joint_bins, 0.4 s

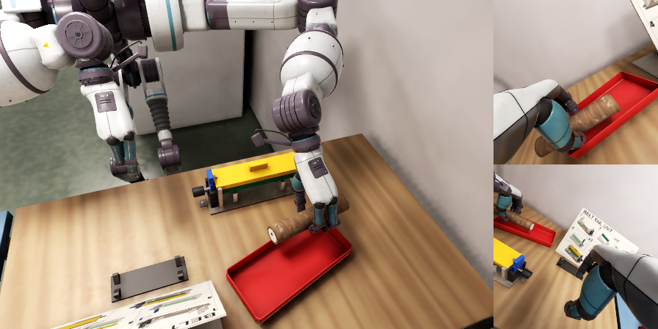R joints 132 28 -77 118 65 -99 83, 665 58 202, 1 0 -100, 100 6 1, 38, tips 22 18 153, 21 98 155, 8 55 92. L joints -34 114 68 100 60 -57 59, 849 438 95, 12 3 -99, -97 -23 -12, 37, tips 21 -27 153, 30 -85 154, 6 -85 155. Torso joints 289. Base. Camera 1180 175 717, -63 19 -75, 25 97 3

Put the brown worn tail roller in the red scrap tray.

128 128 128 128 128 128 128 82 128 128 128 128 128 128 128 128 128 117 159 132 114 102 117 173 48 128 128 128 128 128 128 128 128 128 128 128 128 128
